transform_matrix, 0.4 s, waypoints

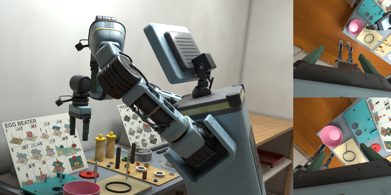R 556 -25 1097, -5 5 -100, 75 -65 -7, 110. L 406 161 1332, 0 0 -100, 0 -100 0, 110. Base. Camera -104 1510 1544, 24 -96 -16, -96 -26 9
right matrix: 0.656 0.753 -0.047 0.556 0.755 -0.654 0.050 -0.025 0.007 -0.068 -0.998 1.097; gripper: 0.110
left matrix: 1.000 0.000 0.001 0.406 0.000 -1.000 0.000 0.161 0.001 0.000 -1.000 1.332; gripper: 0.110
base: 0.000 0.000 0.000

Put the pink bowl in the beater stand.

right matrix: 0.637 0.769 -0.049 0.553 0.771 -0.635 0.048 -0.009 0.006 -0.068 -0.998 1.102
left matrix: 1.000 0.001 0.001 0.406 0.001 -1.000 0.000 0.161 0.001 0.000 -1.000 1.332
